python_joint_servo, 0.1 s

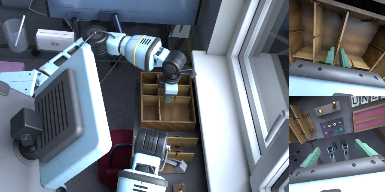R joints 149 17 -70 88 109 -115 78, 495 -63 259, 0 0 -100, 0 -100 0, 110. L joints 138 55 -93 82 94 -94 27, 602 396 55, -1 0 -100, 1 -100 0, 17. Torso joints 196. Base. Camera 422 -515 1228, 6 61 -79, 100 -1 7
right.servo_j([2.596, 0.305, -1.228, 1.529, 1.903, -2.007, 1.355])
right.gripper.move(0.110)
left.servo_j([2.402, 0.963, -1.629, 1.431, 1.649, -1.643, 0.475])
left.gripper.move(0.017)
torso.move(0.196)
base.move(0.000, 0.000, 0.000)

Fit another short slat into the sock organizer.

left.servo_j([2.402, 0.965, -1.629, 1.432, 1.649, -1.641, 0.475])
left.gripper.move(0.021)
